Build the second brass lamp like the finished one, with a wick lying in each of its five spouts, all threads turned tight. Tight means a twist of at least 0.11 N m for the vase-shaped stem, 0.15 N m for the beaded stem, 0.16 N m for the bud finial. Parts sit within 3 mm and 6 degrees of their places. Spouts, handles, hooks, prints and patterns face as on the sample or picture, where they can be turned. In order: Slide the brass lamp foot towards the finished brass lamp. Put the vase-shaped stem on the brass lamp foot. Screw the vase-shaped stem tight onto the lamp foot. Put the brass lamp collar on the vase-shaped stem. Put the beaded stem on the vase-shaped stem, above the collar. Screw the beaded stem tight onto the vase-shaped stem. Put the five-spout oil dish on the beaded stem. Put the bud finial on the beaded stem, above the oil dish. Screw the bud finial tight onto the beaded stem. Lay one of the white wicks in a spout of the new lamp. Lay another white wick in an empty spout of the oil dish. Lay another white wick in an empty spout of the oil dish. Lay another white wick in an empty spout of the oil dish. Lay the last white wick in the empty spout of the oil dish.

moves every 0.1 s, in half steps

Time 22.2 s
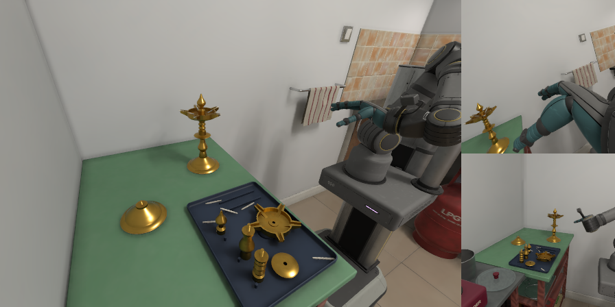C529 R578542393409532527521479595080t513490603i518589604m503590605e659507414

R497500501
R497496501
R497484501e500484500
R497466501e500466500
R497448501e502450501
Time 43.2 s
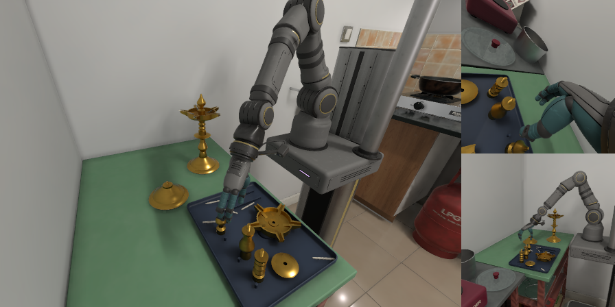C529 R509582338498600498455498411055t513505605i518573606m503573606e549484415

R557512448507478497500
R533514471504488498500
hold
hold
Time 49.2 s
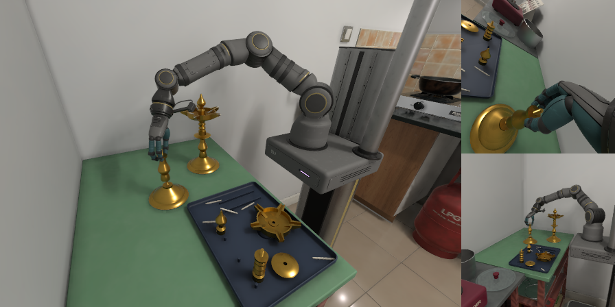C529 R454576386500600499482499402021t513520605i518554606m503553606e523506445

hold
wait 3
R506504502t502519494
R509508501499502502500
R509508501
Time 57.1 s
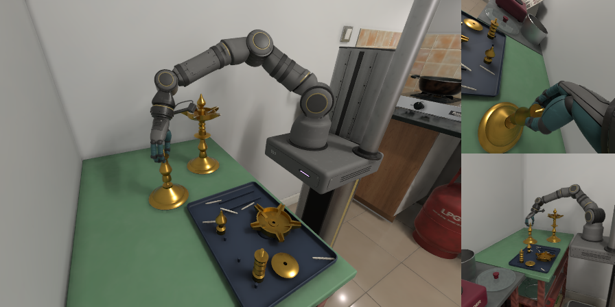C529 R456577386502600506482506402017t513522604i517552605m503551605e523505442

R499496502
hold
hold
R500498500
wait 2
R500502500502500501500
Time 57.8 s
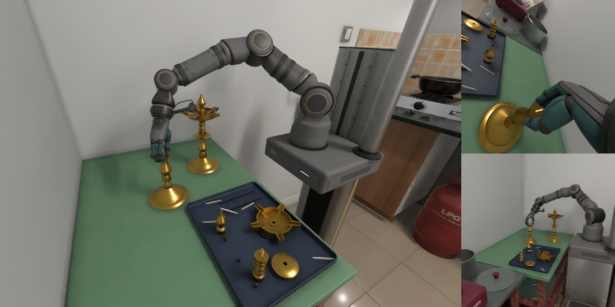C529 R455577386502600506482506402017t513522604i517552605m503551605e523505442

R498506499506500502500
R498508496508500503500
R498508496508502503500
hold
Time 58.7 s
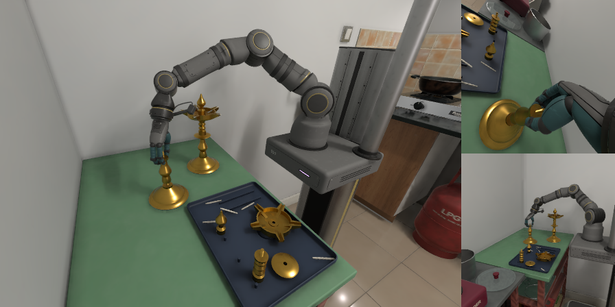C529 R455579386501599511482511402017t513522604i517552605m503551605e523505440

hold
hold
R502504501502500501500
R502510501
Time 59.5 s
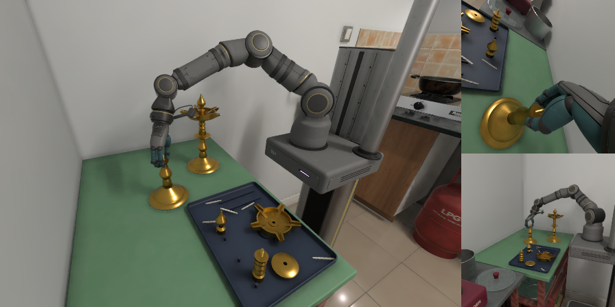C529 R455582386501599512482512402017t513521604i517552605m503551605e522505440

hold
hold
R497500501499522502500t500516496
R497500501499544502500t500515496i500491497m500496498
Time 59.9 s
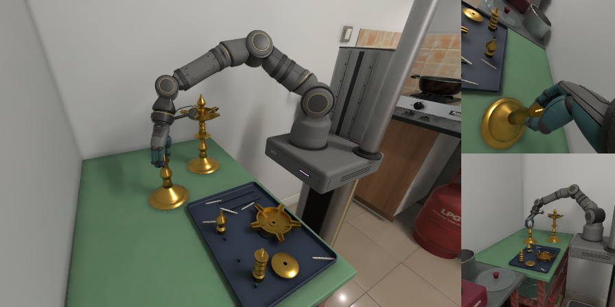C529 R455582386501599512477511403017t513521604i517552605m503550605e522505440

R497498501499568502500t500514497i500492498
R494498501497580501500
R494498501496582502500t500513497m501496499
R497498501496578502500i500493498
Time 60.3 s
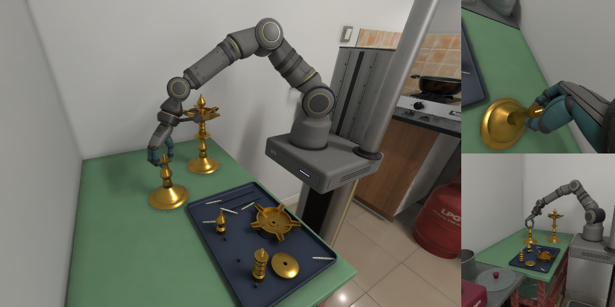C529 R455582386505599509437510423018t513521604i517552605m504551605e528497436

R497498501498570503500
R497498501498566503500
R497498501498562503500
R497496501498558503500
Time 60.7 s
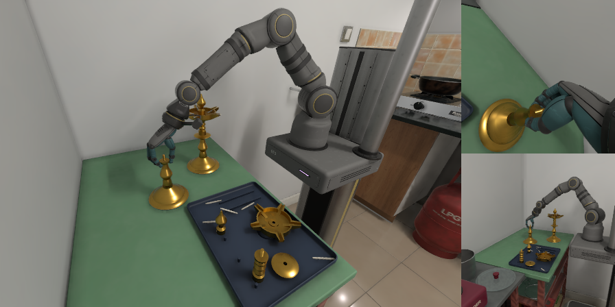C529 R455582386506600505412508453018t512521604i518552605m504551606e534491426

R497496501499556502500
R497498501499556502500
R497498501500556504500
R500498500500556504500
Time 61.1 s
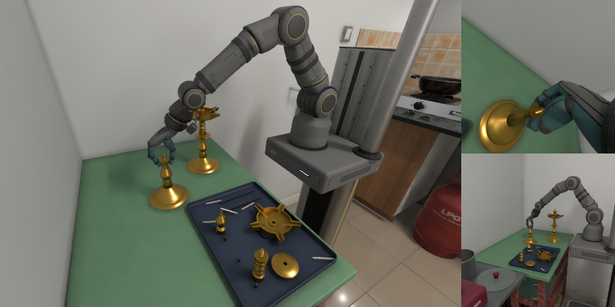C529 R455582386506600502402507483018t512521604i518552605m504551606e539490414

R500498500500556504500
R500498500501560503500
R500498500501564503500t503513497
R500498500501568503500
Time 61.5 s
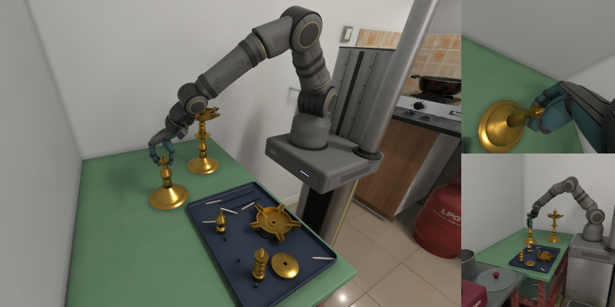C529 R455582386505600500402505518018t512521604i518552605m504552606e543492402

R500498500501576506500
R502500501502586504500
R502500501502592504500
R502500501502596504500
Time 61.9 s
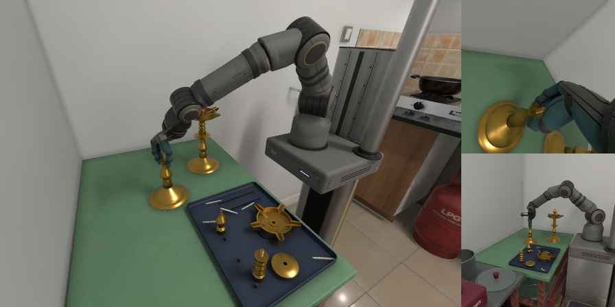C529 R455582387503600499422503563018t512522604i518553605m504552606e545499390

R502500501502598504500
R502500501503598502500
R502500501502598501500
R502500501503596499500
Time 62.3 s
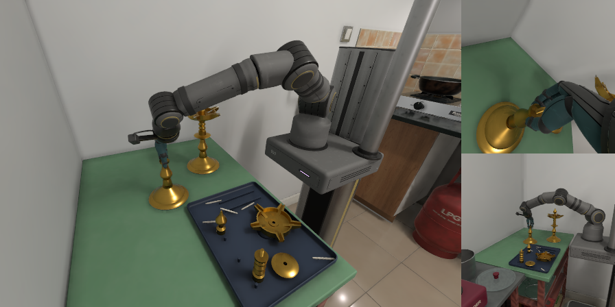C529 R455582387500600499469501595018t512522604i518554606m504552606e539511385

R502500501503586499500t503511497i499490497m500494497
R502500501503572499500
R502500501501548498500
hold
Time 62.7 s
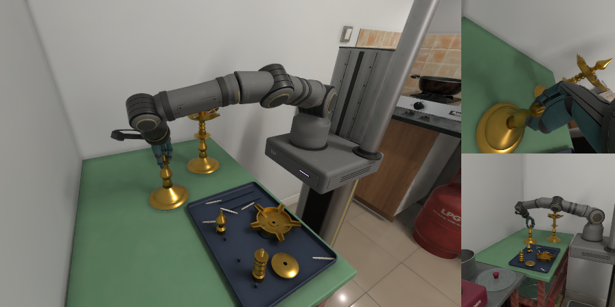C529 R455582387499600501507500600018t513523604i517554606m504552606e529524388

hold
hold
hold
R501500503t501505499i500495499m500497499
R501500503501494498500t499500500i500499500m500500501
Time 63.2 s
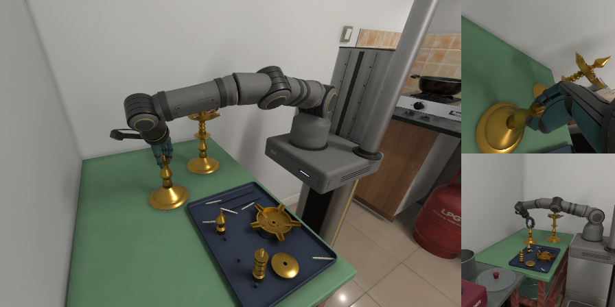C529 R455582387499600500509500600018t513523604i517555606m504553606e528525389

R502500501501470498500t500499500i500501500m500501500
R502500501501440498500t500498500i500501500m500501500
R503498499499408497500t500498500i500502500m500502499
R503498499501390498500t500497500i500502499m500503499
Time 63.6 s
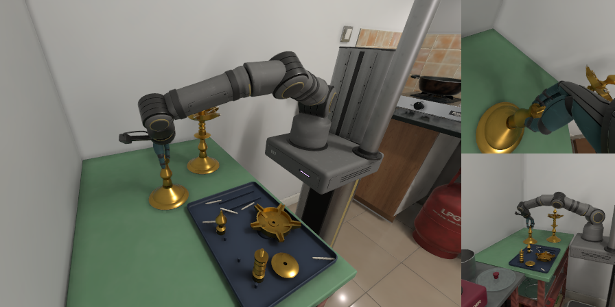C529 R455582386499600500481499598022t513521604i518557606m504555607e535517385

R503496499501380498500t500496500i500506499m500509499
R502496501501376498500t500498500i500506499m500509499
R500496500500376500500i500504500m500507499
R500498500500378500500i501500500m500501500
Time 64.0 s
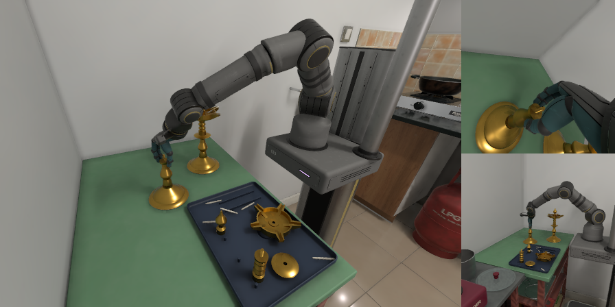C529 R455581386500600501416500554033t513518604i518563605m504564605e546501388

R500496500500386500500i500499500m500498500
R499494502500396500500i500498500
R496494502498410499500m500498500
R496494502498418499500
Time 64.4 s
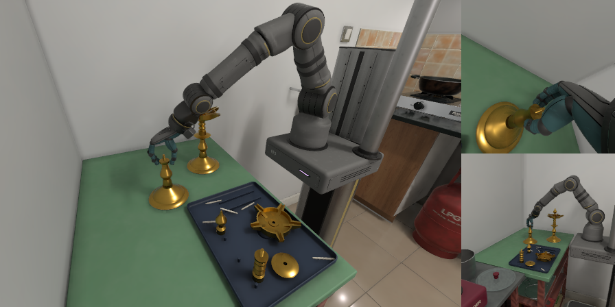C529 R455581386500600501400500497031t513518604i518561605m504562605e545490403

R496494502498426499500
R496494502500428500500
R498494503498430499500
R498496503498430499500
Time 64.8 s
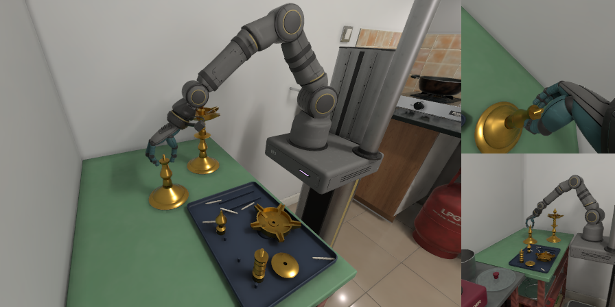C529 R455580386500600502410501456030t513518604i518561605m504561605e538488422

R498496503497428498500
R499498502497426498500
R499498502497418498500
R499498502498410499500
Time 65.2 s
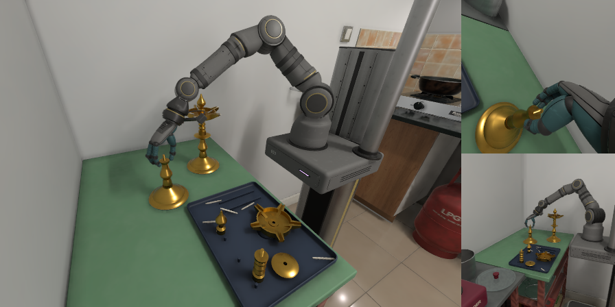C529 R456580386500600501439501421030t513518604i518561605m504561605e531495441

R499498502498406499500
R499498502498412499500
R501500503498438499500
hold
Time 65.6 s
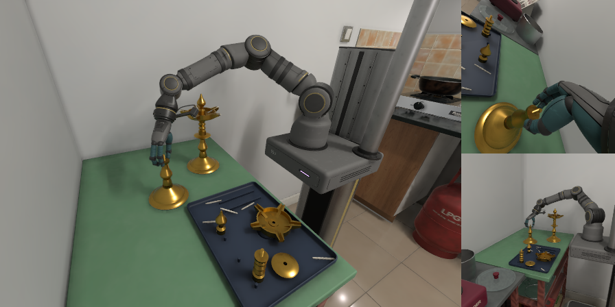C529 R455579387500600500481500402030t513518604i518561605m504561605e523508449

hold
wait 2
Rt500502500i500497500m500497500
R500500500500502500500t500504500i500495500m500495500
Ri500495500m500495500
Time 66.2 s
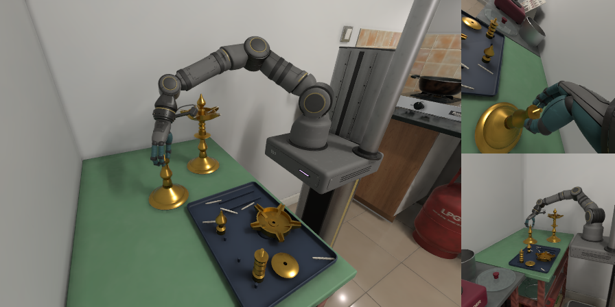C529 R455580387500600500482500402027t513519604i518558605m504559605e522509449

R500500500500504500500t500503500i500494500m500495500
Rt500501500i500498500m500499500
R500500500500508500500t500505499i500496499m500498499
R499498502500532500500t501510498i500493498m500497499
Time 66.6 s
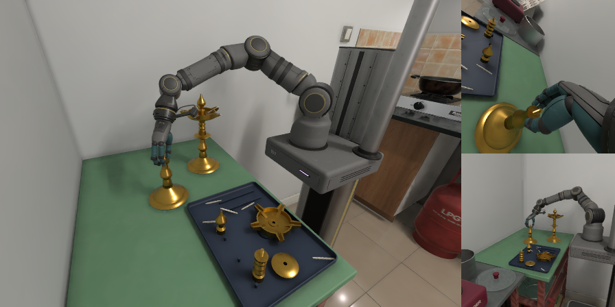C529 R455580386500600500480500402024t513520604i518557606m504557606e523509449

R497498501500562500500t501512497i499492497m500496498
R498498499500588500500t501513497i499491497m500495498
R498498499500598500500t501508499i499494499m500496499
R498496499500596500500t501509498
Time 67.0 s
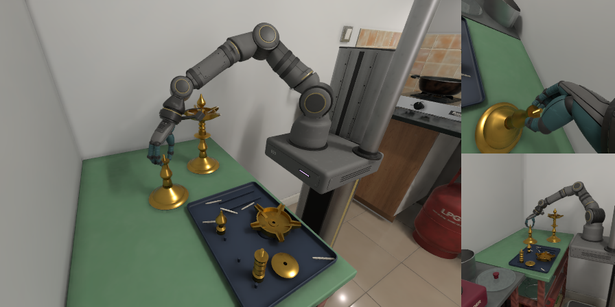C529 R455580386500600501448501415022t513521604i518556605m503556605e529498444

R497496501500590500500t501510498i500493498
R497496501500584500500
R498494499499582502500t501511498i500492498
R498494499501580503500t501512497i499492498
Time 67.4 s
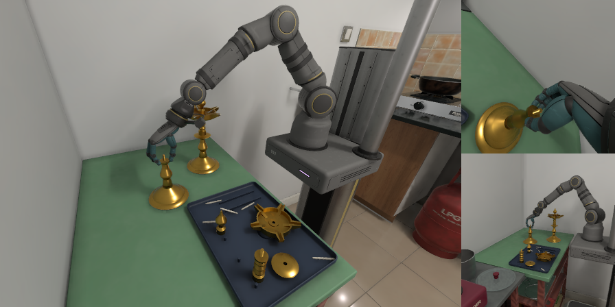C529 R455580386501600501412501453022t513521604i518556605m503556605e537489425

R498496499501582503500m500496499
R498496499502584501500m500495498
R498498499502592501500e538528384
R500498500502604501500
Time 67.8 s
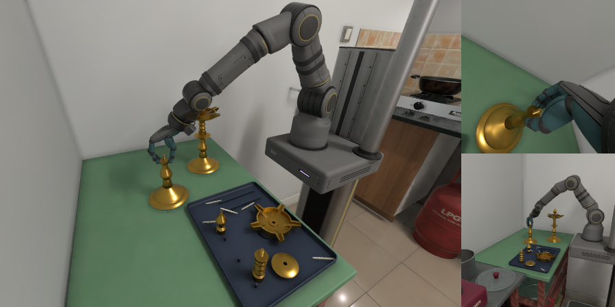C529 R455580386501600500400501506022t512521604i518556606m503556605e545490404

R500498500502616501500
R500498500502626501500
R502500501502632501500
R502500501502634501500
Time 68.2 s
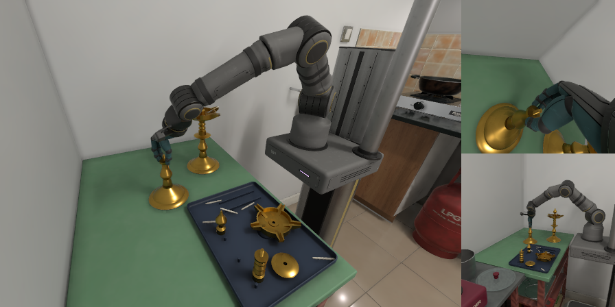C529 R455579386500600499428500569022t512521604i518556606m503556605e545501389

R503502502503634499500
R502500501501624498500
R502500501501608498500
R502500501501572498500
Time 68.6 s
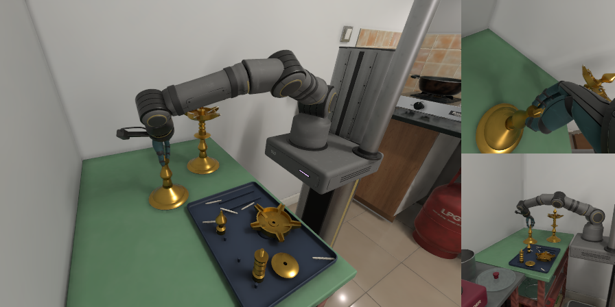C529 R454580387499600500486500599022t512522604i518556606m503557606e532519387

hold
R503500502
hold
hold
